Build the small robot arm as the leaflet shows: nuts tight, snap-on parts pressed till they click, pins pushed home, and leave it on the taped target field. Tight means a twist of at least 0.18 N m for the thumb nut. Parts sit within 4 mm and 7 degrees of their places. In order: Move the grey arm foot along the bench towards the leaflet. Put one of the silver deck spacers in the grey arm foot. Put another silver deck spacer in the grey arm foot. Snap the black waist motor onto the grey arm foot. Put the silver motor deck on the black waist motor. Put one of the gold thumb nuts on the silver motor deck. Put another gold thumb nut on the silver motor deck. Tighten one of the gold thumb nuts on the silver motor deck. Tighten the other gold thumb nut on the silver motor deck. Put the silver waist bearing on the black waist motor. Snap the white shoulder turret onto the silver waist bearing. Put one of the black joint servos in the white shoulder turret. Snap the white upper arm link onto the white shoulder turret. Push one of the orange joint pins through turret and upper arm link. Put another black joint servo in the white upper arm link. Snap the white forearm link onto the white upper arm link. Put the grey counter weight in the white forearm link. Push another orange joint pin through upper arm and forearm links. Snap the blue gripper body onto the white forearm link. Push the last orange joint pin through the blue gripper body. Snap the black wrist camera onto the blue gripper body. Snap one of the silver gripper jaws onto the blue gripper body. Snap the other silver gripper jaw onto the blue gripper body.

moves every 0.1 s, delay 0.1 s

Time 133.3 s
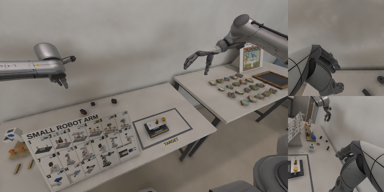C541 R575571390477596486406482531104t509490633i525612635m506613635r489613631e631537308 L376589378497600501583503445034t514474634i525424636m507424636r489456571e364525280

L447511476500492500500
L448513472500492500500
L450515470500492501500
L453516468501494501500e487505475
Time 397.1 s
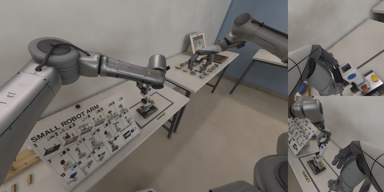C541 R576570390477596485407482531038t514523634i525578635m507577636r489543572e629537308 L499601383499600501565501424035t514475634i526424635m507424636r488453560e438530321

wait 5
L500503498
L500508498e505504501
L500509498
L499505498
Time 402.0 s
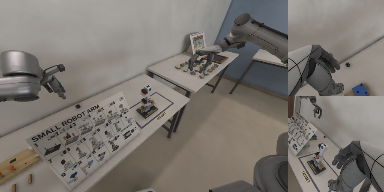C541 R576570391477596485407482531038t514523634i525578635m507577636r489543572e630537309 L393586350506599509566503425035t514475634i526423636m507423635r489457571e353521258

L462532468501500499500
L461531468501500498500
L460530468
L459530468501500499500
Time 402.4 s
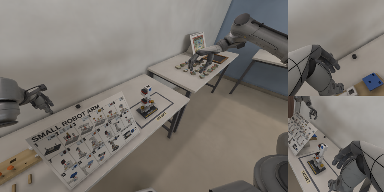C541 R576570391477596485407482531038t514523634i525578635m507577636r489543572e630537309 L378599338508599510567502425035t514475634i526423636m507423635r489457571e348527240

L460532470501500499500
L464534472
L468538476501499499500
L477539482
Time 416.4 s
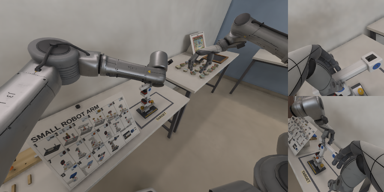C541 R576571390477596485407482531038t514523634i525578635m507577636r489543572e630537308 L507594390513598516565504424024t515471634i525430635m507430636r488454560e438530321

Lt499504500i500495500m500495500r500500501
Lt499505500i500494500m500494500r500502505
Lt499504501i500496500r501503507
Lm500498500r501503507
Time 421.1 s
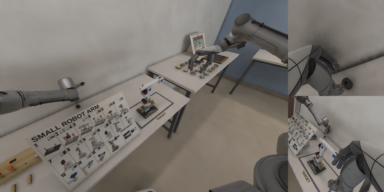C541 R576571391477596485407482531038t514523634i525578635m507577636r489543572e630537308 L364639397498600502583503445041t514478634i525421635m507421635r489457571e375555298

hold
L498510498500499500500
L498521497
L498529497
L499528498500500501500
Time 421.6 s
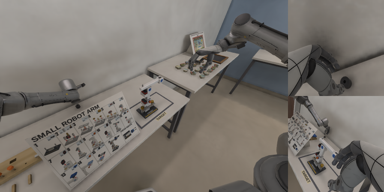C541 R576571391477596486407482531038t514523634i525578635m507577636r489543572e630537308 L363643397498600502584503446041t514478634i525421635m507421635r489457571e376558298

L499524498
L500517498t500497500i500501500m500502500e509514506
L500509498500500500500t501494500i500504500m500505500e507508504
L500502499e506503505
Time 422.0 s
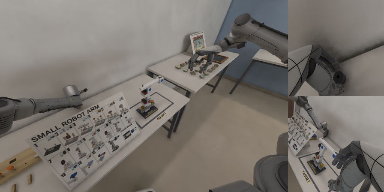C541 R576571390477596485407482531038t514523634i525578635m507577636r489543572e630537308 L363653396497600501584503446040t514477634i525421635m507421635r489457571e379564299

Lt501495500i500504500m500505500e504504502
Lt501495500i500504500m500505500
Lt501495500i500504500m500505500
Lt500500499i500504500m500505500
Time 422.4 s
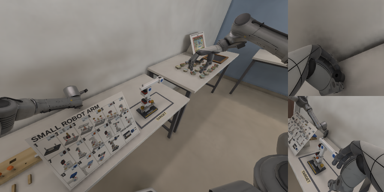C541 R576570391477596485407482531038t514523634i525578635m507577636r489543572e630537309 L363654396497600501584503445029t515472634i525426635m507428635r489457571e379565300

Lt500501500i500505500m500500499
L500499499t501493498i500502499m500503498r500500499
L500495499t501485497i500503499m500505498r500500497
L500489498t502480495i499506498m500508498
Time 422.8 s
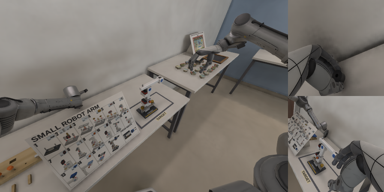C541 R576571391477596485407482531038t514523634i525578635m507577636r489543572e630537308 L363654396497600501584503445026t515472634i526429636m507430635r489457571e379565300

L499483499t502482496i499508498r500500497
L499480498t501484496i498509498m500509497r500500497
L499480498t501484496r500500497
L500482499t501484495r500500497
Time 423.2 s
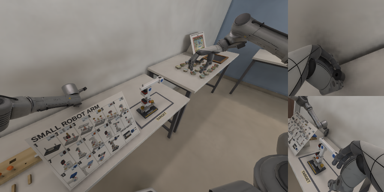C541 R576570390477596485407482531038t514523634i525578635m507577636r489543572e630537308 L363649396497600501584503446023t515469634i526428635m507430635r489457567e377561299

L500488499t501484495r500499497e502494503
Lt501483495r500499497e504497505
Lt501484495r500499497
Lt501484495r500499498
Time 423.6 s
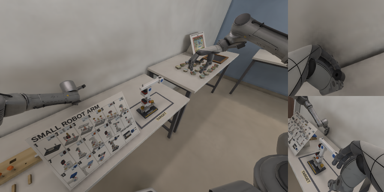C541 R576571391477596485407482531038t514523634i525578635m507577636r489543572e630537308 L363644396497600501584503446023t515469634i525428636m507430635r489456563e376558298

L500497499t501484495r500499498
L503487499t501484496r500499499
L508475498500501500500t501484496r500498499
L520466496t501484496
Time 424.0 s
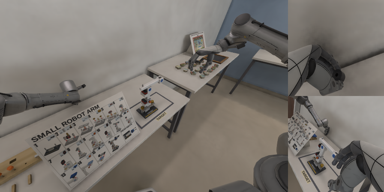C541 R576571390477596485407482531038t514523634i525578635m507577636r489543572e630537308 L364643396497600501584503445023t515469634i525428636m507430635r489455561e376557298

L532465494500502500500t501483495
L543465494500503500500t501483495e503475502
L548466493500503500500t501483495
L551468493499503499500t501483495
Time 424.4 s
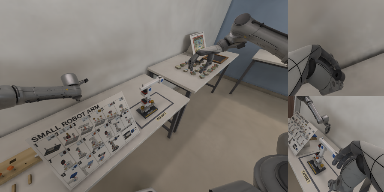C541 R576570390477596485407482531038t514523634i525578635m507577636r489543572e630537308 L375629395497600502582504443023t515469634i525429636m507430635r489453560e374547297

L551470493499503499500t501483495
L552472493499503499500t501483495e515482511
L553472492499503500500t501483495e517483512
L553472493499503500500t501483495i499509497e519482512
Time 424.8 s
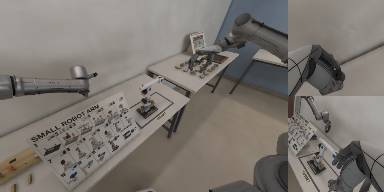C541 R576570391477596485407482531038t514523634i525578635m507577636r489543572e630537308 L396617392497600502580503440023t515469634i525429636m507430635r489453560e377539299

L553473493499503500500t501483495
L553473493499504499500t501483495
L553473492499504499500t501483495
L553473492500503500500t501483495e526485514
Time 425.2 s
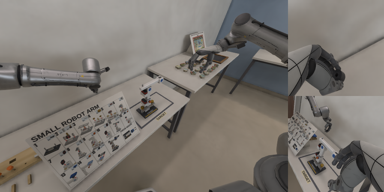C541 R576570390477596485407482531038t514523634i525578635m507577636r489543572e630537308 L418606390497600502577503436023t515469634i526429635m507430635r489453560e384532303

L553473492500503500500t501483495e530484515
L553473493500504500500t501483495e531485514
L553474493499504499500t501483495e532486513
L552474492499503500500t501483495
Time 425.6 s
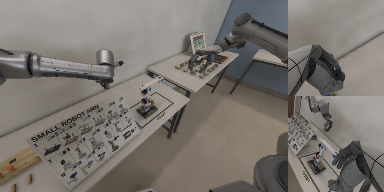C541 R576570390477596485407482531038t514523634i525578635m507577636r489543572e630537308 L440595387497600502574504432023t515469634i526429635m507430635r489453560e395525309

L552474492500503500500t501483495
L553475492500503500500t501483495
L553475492500503499500t501483495
L553475492500503499500t501483495e541488509
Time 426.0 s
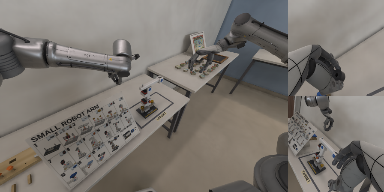C541 R576570390477596485407482531038t514523634i525578635m507577636r489543572e630537308 L462585384497600502571503429023t515469634i526429635m507430635r489453560e408520313

L553477492500503500500t501483495e544488507
L553479492500503500500t501483495e545490506
L550484492500503500500t501483495
L540495494500503500500t501483495
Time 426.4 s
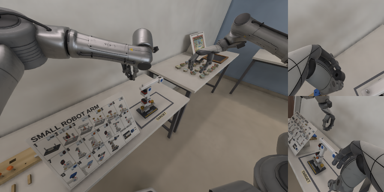C541 R576570390477596485407482531038t514523634i525578635m507577636r489543572e630537308 L484576382498600502568503426023t515469634i526429635m507430635r489453560e425514316

L526509495t501483495
L512517498t501483495
L503517499t501483495
L499511498t501483495
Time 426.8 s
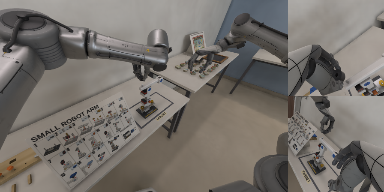C541 R575571391477596485407482531038t514523634i525578635m507577636r489543572e629537309 L496578380497600502566503425023t515469634i526429635m507430635r489453560e435516318

Lt501483495
Lt501483495
Lt501483495
Lt501483495
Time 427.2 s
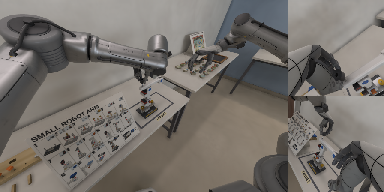C541 R576571390477596485407482531038t514523634i525578635m507577636r489543572e630537308 L496581380497600502566503425023t515469634i526429635m507430635r489453560e435518318

Lt501483495
Lt501484495
L498499499t501484495
Lt501483496
Lt501483496m500508497
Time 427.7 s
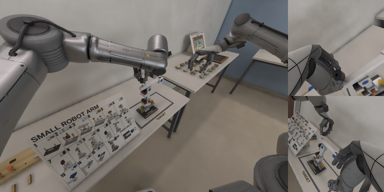C541 R576571390477596485407482531038t514523634i525578635m507577636r489543572e629537308 L496581380498600502566503425023t515469634i526429635m507431635r489453560e435518318

Lt501483496
Lt501483495
L499500498t501483495
L500503498499500500500t501483495
L500507498499500501500t501483495
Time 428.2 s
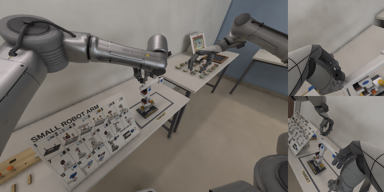C541 R576571390477596485407482531038t514523634i525578635m507577636r489543572e629537308 L496582380498600502566503425023t515469634i526429635m507430635r489453560e435518318

L500508498t501483495
L499507499t501483495
L499506499t501483495
L499506498t501483495
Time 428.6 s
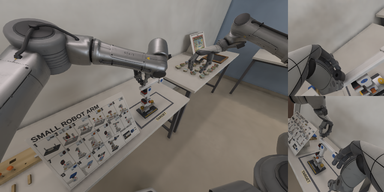C541 R576571390477596485407482531038t514523634i525578635m507577636r489543572e629537308 L496585380497600501566503425023t515469634i526429635m507430635r489453560e435520319

L499505498t501483495
L499503498t501483495
L499501499t501483495
Lt501483495
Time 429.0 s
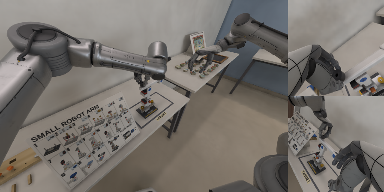C541 R576571390477596485407482531038t514523634i525578635m507577636r489543572e629537308 L496587380497600501566503425023t515469634i526429635m507430635r489453560e435522319

Lt501483495
Lt501483495
L499500498t501483495e503500500
L499502498t501483495e503501500
L499504498t501483495e503503501
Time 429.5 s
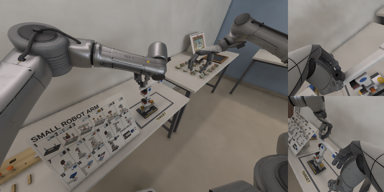C541 R576571390477596485407482531038t514523634i525578635m507577636r489543572e629537308 L496588380497600501566503425023t515469634i526429635m507430635r489453560e436522319

L500504499t501483495
L499502499t501483495
Lt501483495
L499500498t501483495
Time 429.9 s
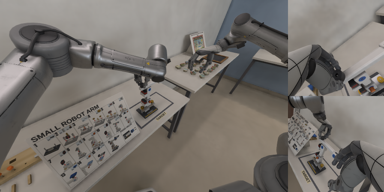C541 R576571390477596485407482531038t514523634i525578635m507577636r489543572e629537308 L496590380497600501566503425023t515469634i526429635m507430635r489453560e436522319

Lt501483495
Lt501483495
Lt501491498i499504499m500504499
Lt500501500i500501500m500501500
Li500499500m500499500
hold
Lt500500499i500499500m500499500
Lt500501500i500499500m500499500
Lt499505500i500495500m500495500
Lt499507500i499491500m500491500r500502505
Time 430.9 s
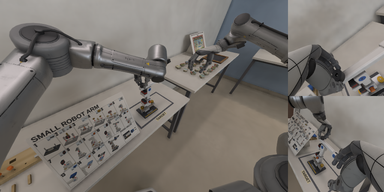C541 R576571391477596485407482531038t514523634i525578635m507577636r489543572e629537308 L496590380497600501566503425028t515472634i526427635m507428636r489453560e436522320

Lt499505500i499494500m500493500
Li500498500m500497500r500501506
Li500502500r500501506
Lr500501505
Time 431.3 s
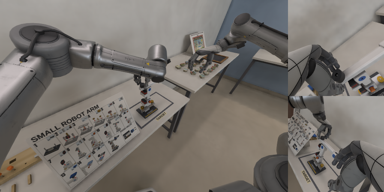C541 R576571390477596485407482531038t514523634i525578635m507577636r489543572e629537308 L496590380497600501566503425041t514478634i525420635m507421636r489455565e436522320

L499492499500501500500i500501500r500501504
L499479499500502500500r500501502
L489470497500505500500t501496500i500503500m500504500
L471470495500510499500t501495500i500505500m500506500
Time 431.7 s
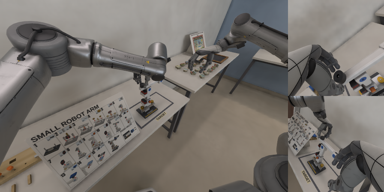C541 R576571390477596485407482531038t514523634i525578635m507577636r489543572e629537308 L496587380496600501565503424040t514478634i526421635m507421636r489456571e435521319

L454475493500514499500t501495500e445484486
L444481492500517500500t500499500i500501500m500501500e437489482
L442486492500518500500t500495499i500502500m500503499r500500499e434494477
L442489492500519500500t500499500i500501500m500502500r499500500e434499473
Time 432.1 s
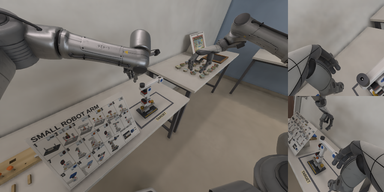C541 R575570390477596485407482531038t514523634i525578635m507577636r489543572e629537309 L481576378497600502549503413031t515473634i526426635m507426636r489457571e415514313

L441490492500520500500t500498500r499500500e435502468
L441491491500520500500t500493498i500504499m500504499r500500499e438504464
L441493491500520499500t500499500i500501500m500501500r501500500
L441493492500520499500m500499500
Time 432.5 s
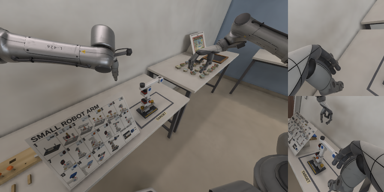C541 R576570391477596485407482531038t514523634i525578635m507577636r489543572e630537308 L457572375497600503523504403025t515470634i526428635m507429635r489457571e388513300

L442494492500520500500r500500501
L443496490500520500500e461505457
L445497488500520499500
L445498486500520499500
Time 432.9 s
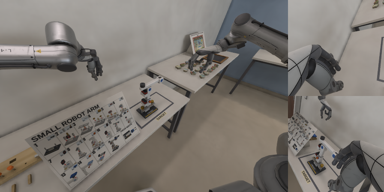C541 R576570391477596485407482531038t514523634i525578635m507577636r489543572e630537309 L434570372498600504494504400026t515470634i526428635m507428635r489457571e368516282

L446500485500520500500
L447502483500520500500
L449504480499520500500
L451505478499520500500
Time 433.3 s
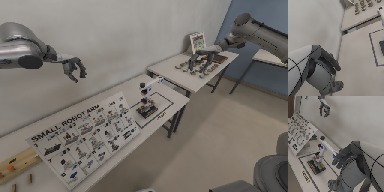C541 R576570391477596485407482531038t514523634i525578635m507577636r489543572e630537309 L412571367500600504466504406026t515470634i526428635m507428635r489457571e357519264

L452508475500520500500
L454510472500520500500e490507475
L456512470499521500500e492507478
L459513468499521500500e494507483
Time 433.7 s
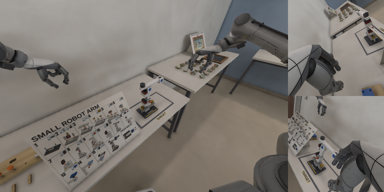C541 R576570391477596485407482531038t514523634i525578635m507577636r489543572e630537309 L393574357501600505441505419026t515470634i526428635m507428635r489457571e351522251

L461516466499521500500
L463518464498521500500
L465520462498521500500
L468522460498521500500
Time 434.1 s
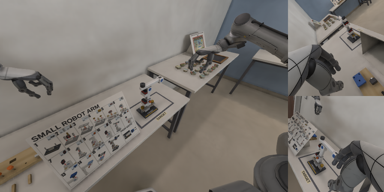C541 R576570391477596485407482531038t514523634i525578635m507577636r489543572e630537309 L376580344503600504420505440026t515470634i526428635m507428635r489457571e349524242

L470523458498521500500
L472524457499521500500
L473526456499521500500
L474528455498521500500
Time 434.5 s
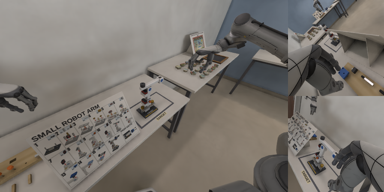C541 R576570391477596485407482531038t514523634i525578635m507577636r489543572e630537309 L364589328504600504406505465026t515470634i526428635m507428635r489457571e347527235

L474529455498521501500
L474530455498521501500e499504496
L474531455498520501500
L474532456498520500500
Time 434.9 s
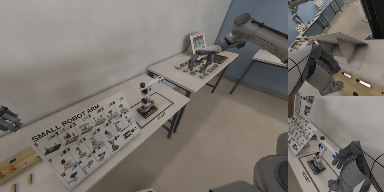C541 R576570391477596485407482531038t514523634i525578635m507577636r489543572e630537309 L353601310504600503400505493026t515470634i526428635m507428635r489457571e346529230

L476534458498519500500
L478536462498518501500
L483537469498516501500
L490536480498512501500
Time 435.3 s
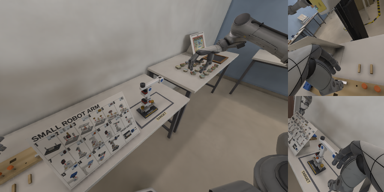C541 R576570391477596486407482531038t514523634i525578635m507577636r489543572e630537309 L343615293505600501402505519026t515470634i526428635m507428635r489457571e346532228

L496531490499508501500
L499524496499504501500
L500515498
L501507499
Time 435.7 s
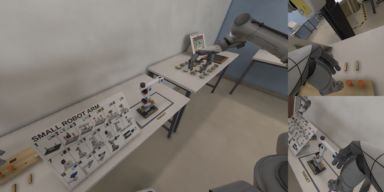C541 R576570391477596485407482531038t514523634i525578635m507577636r489543572e630537309 L340628288505600500405505531026t515470634i526428635m507428635r489457571e345537231

hold
hold
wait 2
L501499499
L502499499
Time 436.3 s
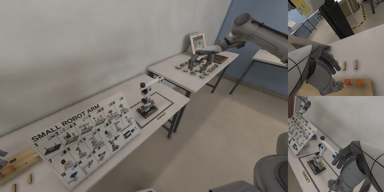C541 R576570391477596485407482531038t514523634i525578635m507577636r489543572e630537309 L340630288504600499405504531026t515470634i526428635m507428635r489457571e345538232

hold
hold
hold
L501510499
L501520499
